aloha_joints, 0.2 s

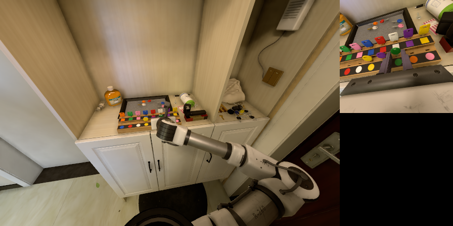R joints 84 87 -83 143 -141 69 69, 721 -72 54, 87 -2 -49, -4 -100 -2, 25. Torso joints 687. Base. Head -12 38. Camera 254 -18 457, 77 -17 -61, -21 -98 0
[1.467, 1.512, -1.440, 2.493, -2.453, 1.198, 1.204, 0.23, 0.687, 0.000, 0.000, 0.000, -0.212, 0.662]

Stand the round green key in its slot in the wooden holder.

[1.468, 1.503, -1.454, 2.495, -2.470, 1.196, 1.205, 0.00, 0.687, 0.000, 0.000, 0.000, -0.213, 0.662]
